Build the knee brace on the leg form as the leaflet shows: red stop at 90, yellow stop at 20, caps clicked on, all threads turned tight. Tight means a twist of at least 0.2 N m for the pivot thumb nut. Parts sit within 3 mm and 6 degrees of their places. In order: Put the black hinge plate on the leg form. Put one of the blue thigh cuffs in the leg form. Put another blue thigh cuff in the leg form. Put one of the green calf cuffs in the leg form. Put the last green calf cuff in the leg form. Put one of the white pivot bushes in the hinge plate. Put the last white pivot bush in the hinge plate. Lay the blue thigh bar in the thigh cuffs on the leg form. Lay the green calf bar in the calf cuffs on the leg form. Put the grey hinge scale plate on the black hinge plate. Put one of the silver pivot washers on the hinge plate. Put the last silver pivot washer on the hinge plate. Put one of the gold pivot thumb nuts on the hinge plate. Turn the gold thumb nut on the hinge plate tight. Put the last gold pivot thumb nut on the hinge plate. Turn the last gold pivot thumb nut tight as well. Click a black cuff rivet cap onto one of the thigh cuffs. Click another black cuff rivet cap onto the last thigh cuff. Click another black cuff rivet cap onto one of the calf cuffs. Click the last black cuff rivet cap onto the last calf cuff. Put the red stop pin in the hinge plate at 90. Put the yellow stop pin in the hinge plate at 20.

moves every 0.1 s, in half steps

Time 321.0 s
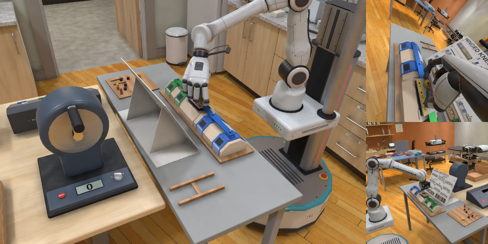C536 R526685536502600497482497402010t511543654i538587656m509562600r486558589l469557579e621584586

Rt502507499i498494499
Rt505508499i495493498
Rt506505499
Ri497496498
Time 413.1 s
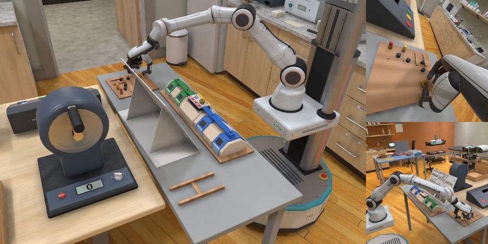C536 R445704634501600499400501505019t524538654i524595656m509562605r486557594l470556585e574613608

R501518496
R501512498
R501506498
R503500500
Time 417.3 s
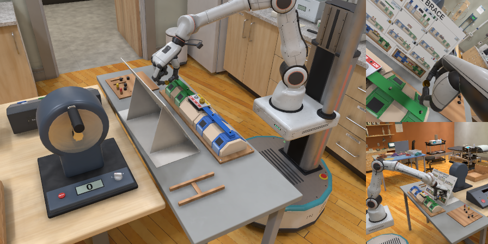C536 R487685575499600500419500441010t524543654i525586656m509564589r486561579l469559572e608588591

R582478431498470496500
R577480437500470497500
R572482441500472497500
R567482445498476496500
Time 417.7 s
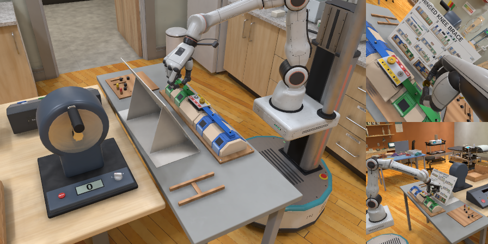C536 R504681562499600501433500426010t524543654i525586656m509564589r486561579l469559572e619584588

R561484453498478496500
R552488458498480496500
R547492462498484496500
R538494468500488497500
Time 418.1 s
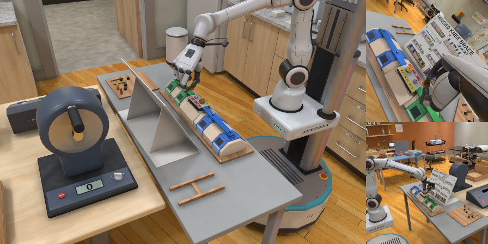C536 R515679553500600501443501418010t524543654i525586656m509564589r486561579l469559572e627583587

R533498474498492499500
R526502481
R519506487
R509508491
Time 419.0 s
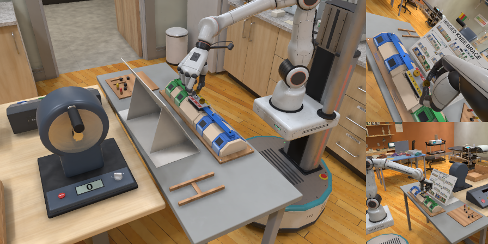C536 R520680549501600500445500416010t524543654i525586656m509564589r486561579l469559572e630583587

hold
hold
hold
hold
hold
R499500502
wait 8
R502502501
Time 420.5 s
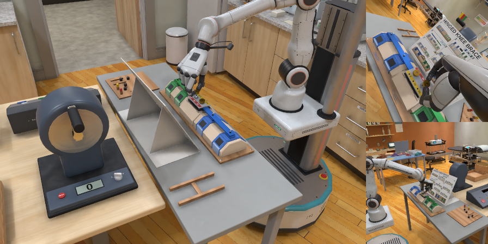C536 R519681549501600500445500416010t524543654i525586656m509564589r486561579l469559572e630583587

R502506501502500501500
R501506498
R501504498
R502506501
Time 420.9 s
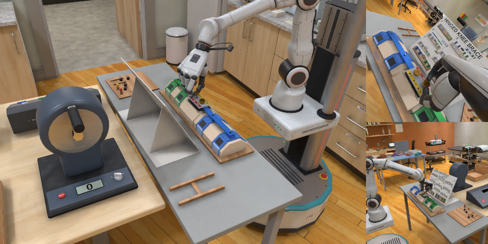C536 R519682549500600501445501416010t524543654i525586656m509564589r486561579l469559572e630583587

R502508501
hold
hold
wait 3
R500502503
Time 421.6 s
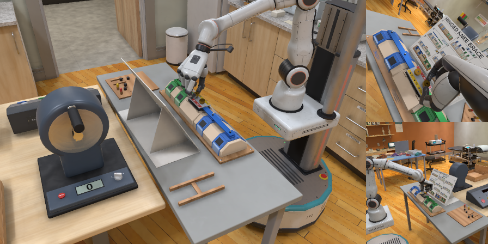C536 R519683549500600501446501416010t524543654i525586656m509564589r486561579l469559572e630583587

R500504503
R502504501498500499500
R500504500t501505499i501495498
hold
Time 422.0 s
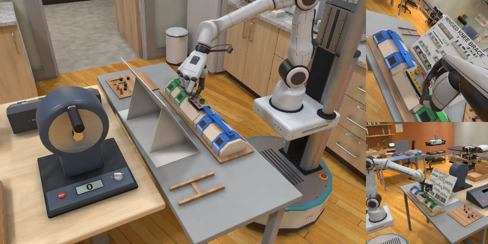C536 R519684549501600500445500416010t524543654i525585656m509564589r486561579l469559572e629583587

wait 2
Rt500501499i500499499m500500502r500499501l500500501
Rt500496500i500504500m500500503r500499503l500499502
Rt498495500i501504500m500499504r500499503l501499503
R502500501t493497500i506502500m500499503r500500503l501499503
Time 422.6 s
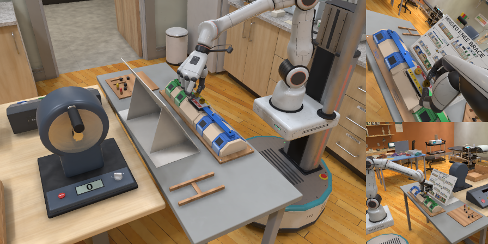C536 R519684549501600500446501416015t523540654i526589656m509563593r486560582l469558574e629583587

Rt488502500i511498500m500500503r500500503
Rt486506500i513495500m500500503l501500502
Rt491506500i509494500r500499502
Rt498506500i503494500m500500502l500500502
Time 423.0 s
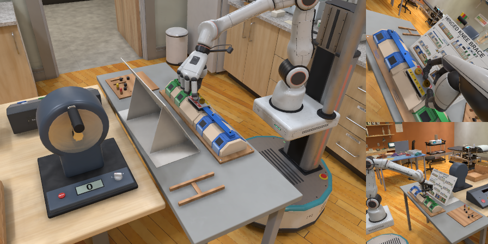C536 R519684549501600500446500416008t509544654i540584656m509563596r486560585l470558577e629583587

Rt503507499i497493498r500500501
Rt505508499i495493498m500500501r500500501
Rt505505499m500500501
Rt505503499i496496498r500500501
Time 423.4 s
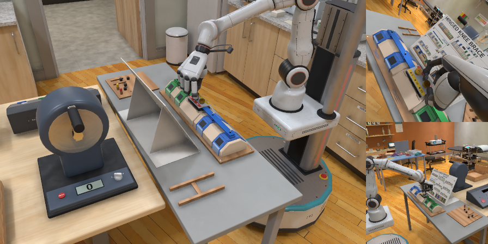C536 R519684549501600500445501416001t511549654i538581657m509563598r486559587l469558578e629583587

Rt506502499i496497498
Rt507502498i495497497
Rt508502498i494497497m500500501l501500501
Rt509502498i494497497
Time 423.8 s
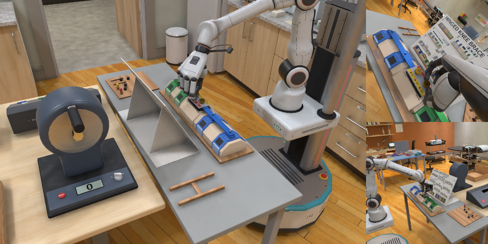C536 R519684549501600500446501416006t516546654i533584656m509563599r486559587l469558579e629583587

Rt509503498i494496497
Rt508504498i495496498
Rt507505498
Rt503498500i498501500
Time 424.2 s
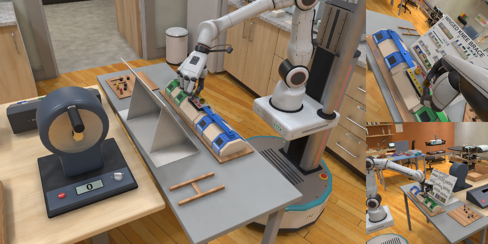C536 R519684549501600500446500416009t523544654i526585656m509563599r486559587l470558579e629583587

Rt502496500i499504500
Rt501495500i500505500r500500501
Rt496497500i504503500
Rt490500500i510499500
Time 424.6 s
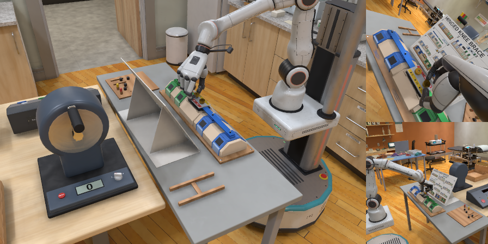C536 R519684549501600500446500416016t521539654i528590656m509563599r486559588l470558579e629583587

Rt486504500i513495500
Rt488506500i511494500
Rt495507499i505494499
Rt501507499i498494498
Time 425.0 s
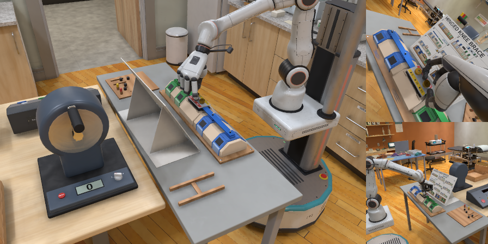C536 R519684549501600500446500416005t508546654i541582656m509563599r486559588l470558579e629583587

Rt505508499i495493498
Rt506505500
Ri496495498
R502500501t506503499i496496498
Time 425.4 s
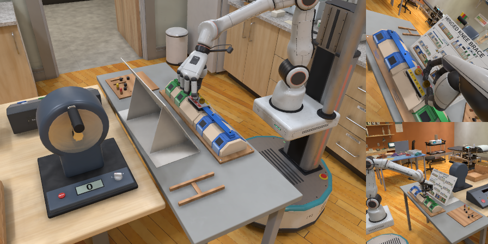C536 R519684549501600500445500416002t511549654i538581656m509563599r486559588l470558579e629583587

Rt506502499i495496498
Rt508502498i495497497
Rt509502498i494497497
Rt510503498i494496497
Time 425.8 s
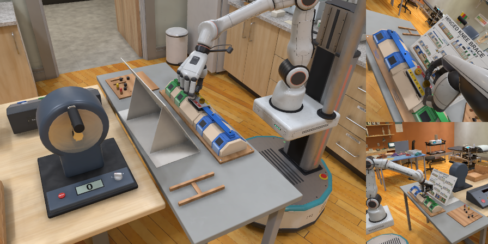C536 R519684549501600500446501416007t517545654i531584656m509563599r486559588l470558579e629583587

Rt509504498i495496498
Rt507505498i496495498
Rt504499500i497500500
Rt502497500i499503500
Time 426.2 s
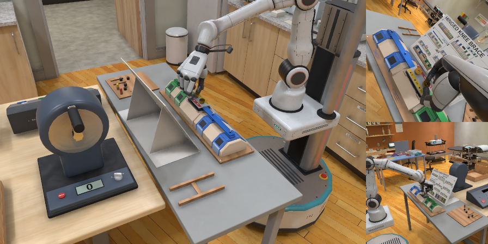C536 R519684549501600500446500416010t523543655i525586656m509563599r486559588l470558579e629583587

Rt501495500i500505500
Rt498496500i502503500
Rt492499500i507501500
Rt488503500i512497500
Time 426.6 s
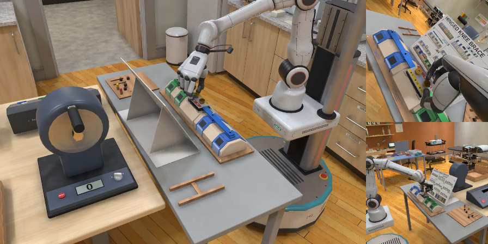C536 R519685549501600500446500416015t518540654i531589656m509563599r486559588l470558579e629583587

Rt487506500i513494500
Rt492506500i507494500
Rt499507499i501494499
Rt504508499i496493498
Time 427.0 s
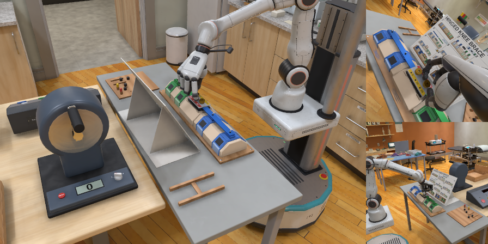C536 R519685549501600500446500416003t509548654i540582656m509563599r486559588l470558579e629583587

Rt505507499i495493498
Rt505504499
Rt505503499i496496498
Rt507502498i496496497
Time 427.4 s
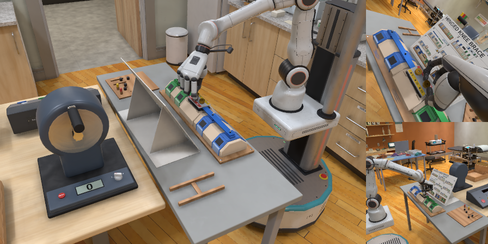C536 R519684549501600500446500416003t512548654i537582657m509563599r486559588l470558579e629583587

Rt508502498i495497497
Rt508502498i494497497
Rt508503498i493497497
Rt508504498i494496497
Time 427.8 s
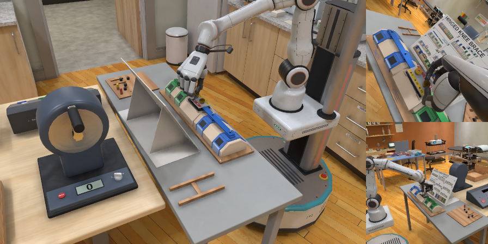C536 R519685549501600500446501416007t518545654i531584656m509563599r486559588l470558579e629583587

Rt508504498i496495498
Ri498495498
Rt502498500i499502500
Rt500495500i499505500
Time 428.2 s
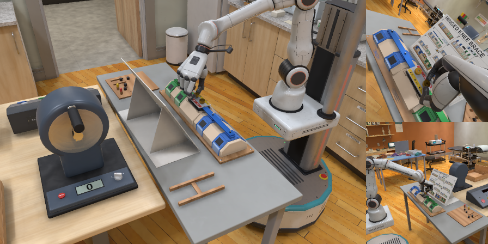C536 R519685549501600500446500416010t524543654i526586656m509563599r486559588l470558579e629583587

Rt499495500i500505500
Rt495497500i505502500
Rt489501500i511498500
Rt486505500i513495500
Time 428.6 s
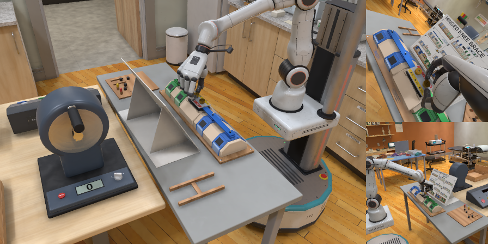C536 R519685549501600500446500416014t515540654i534588656m509563599r486559588l470558579e629583587

Rt490507500i510494500
Rt496507499i503494499
Rt502507499i498493498
Rt505507499i495492498
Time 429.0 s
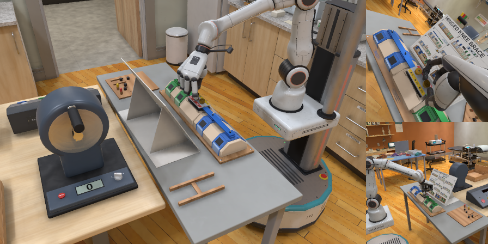C536 R519685549501600500446500416001t510549654i539581656m509563599r486559588l470558579e629583587

Rt506505500
Rt505503499i496496498
Rt506502499i496497498
Rt506502499i495497498
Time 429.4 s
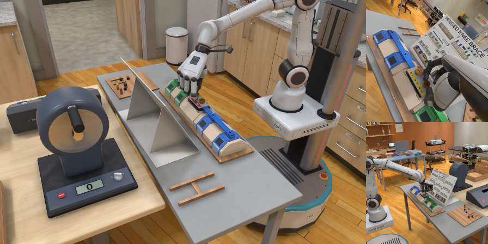C536 R519684549501600500446500416003t513548654i536582657m509563599r486559588l470558579e629583587

Rt507502498i494497497
Rt508502498i494497497
Rt509503498i495497497
Rt508504498i495496498
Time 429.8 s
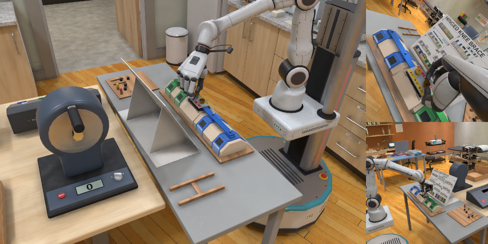C536 R519685549501600500446501416007t520545654i529584656m509563599r486559588l470558579e629583587

Rt507504498
Rt503498500i497501500
Rt501496500i499504500
Rt501495500i500505500
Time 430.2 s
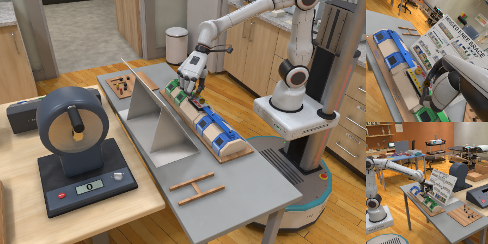C536 R519685549501600500446500416012t524542654i525587656m509563599r486559588l470558579e629583587

Rt497497500i503503500
Rt491500500i508500500
Rt487504500i513496500
Rt487506500i512494500
